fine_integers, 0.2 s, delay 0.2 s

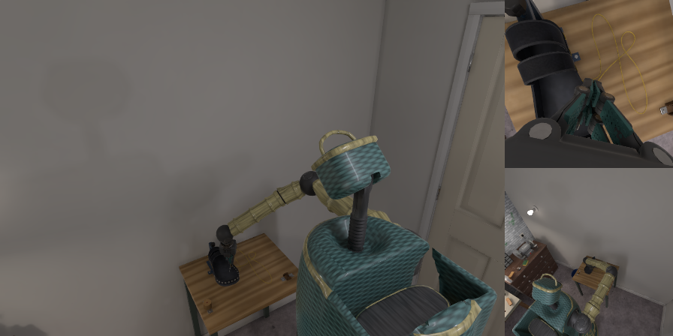R 772 144 133, 25 -15 -96, -51 -86 0, 1. Camera -469 522 1313, 82 -35 -45, -42 -91 -5
77154,14419,13348,29220,-8081,4388,117

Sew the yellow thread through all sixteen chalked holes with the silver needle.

77017,16390,13240,31097,-129,4384,1
